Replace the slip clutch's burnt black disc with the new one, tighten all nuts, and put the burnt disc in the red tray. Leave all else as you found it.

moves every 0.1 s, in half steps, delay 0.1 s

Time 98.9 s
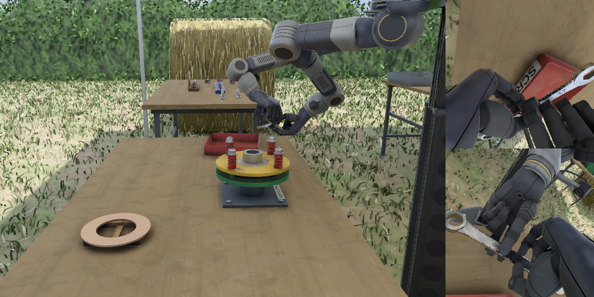C515 R544573594506600496588493453005t517533607i518560609m506545563r489543556l478542551e579509642 L548572601411503546499400504003t515463625i521445625m504444626r490463559l479463554e549498543

Li499506499
Lt500496499i498508498
Lt500495499i498510497
Rt501505497i501493496 Lt500493498i499509496
Rt501503498i501495497m500499501r500499502l501500501 Lt500492497i500506497
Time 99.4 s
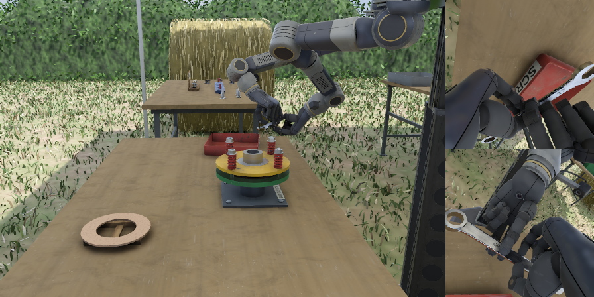C515 R544573594506600496588493453005t517533607i518560609m506545563r489543556l478542551e579509642 L548572601411503545499400504002t515464625i520448625m504445625r490463559l479463554e549498543

Rm500499503r500499503l501499502 Lt501490496i502503498
Ri500496498m500499502r500499502
Rt500501499i500498499m500501500r500500499l500500499
Rt500499500i500501500m500501498 Lt500500501i499503499
Rt500497501i500502500 Lt500501501i498506498m499503499
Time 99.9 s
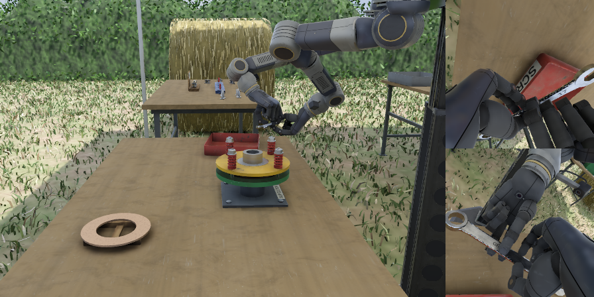C515 R544573594506600496588493453005t518532607i518560609m506545565r490542557l478541552e579509642 L548572601411503546499400504002t515462624i522446625m504444626r490463559l479463554e549498543

Rt500496500i500503500r500501499 Lt500501501i498508497m499504498
Rt499494500i499507500m500500501r500500501l500500501 Lt500499500i498511496m500503499
Rt499494500i499508499m500499505l500500503 Lt500496499i499512495m500499500
Rt499496500m500500506r500498506l500499503 Lt498492498i500512495
Rm500500506r500500505l501498505
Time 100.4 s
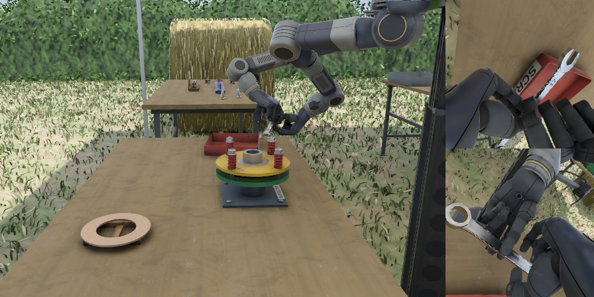C515 R544573594506600496588493453017t517525607i517568608m506544567r490542558l478541553e579509642 L548572601411503546499400504003t516466626i519449624m504447625r490463559l479463554e549498543

Rm500499505r500499503l501499503
Rm500499504r500500502l500500503
Rr500500502l500500502
R501496498m500500502r500500502
R502474500r500500502l501500501
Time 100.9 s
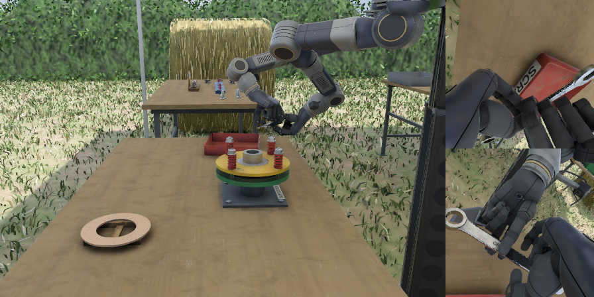C515 R544573594506600496588493453018t517524607i517570608m506544573r490541564l478540558e579509642 L548572601411503546499400504003t514465626i520449624m504446625r490463559l479463554e549498543

R502450501500504500500l501500501
R508438517500522500500r500499501
R514440532500542500500r500499501e542480562
R517454545500556502500e561488574
R519468551502564501500e576498574
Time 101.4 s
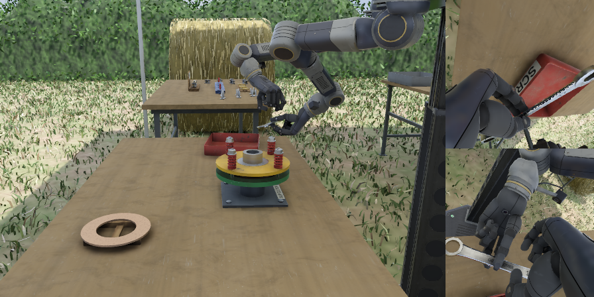C515 R545560599504600496575494435018t517524607i517570608m506544574r490540566l479539559e584505650 L548572601411503546499400504002t513465626i520449624m504446625r490463559l479463554e549498543

R521474553500568500500e583502568
R521474551500568500500e587500561
R518474549502566500500e591500552
R518474549502566500500e591496544
R519474551500566500500e593494537
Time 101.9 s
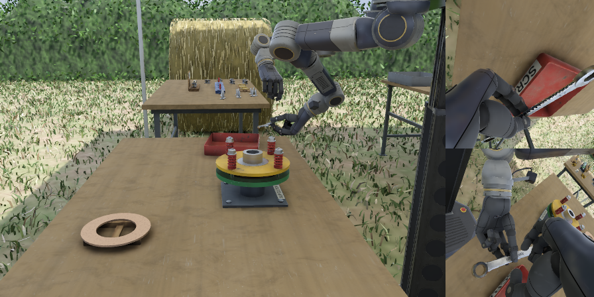C515 R550552614501600495521495402018t517524607i517570608m506544574r490540566l479539559e608504669 L548572601411503546499400504002t513465626i520449624m504446625r490463559l479463554e549498543

R519474551502566500500e596492530
R519474551502568500500e592490521
R519474551502568500500e592488515
R518474549502566500500e589482509
R518474549502566500500e579472503
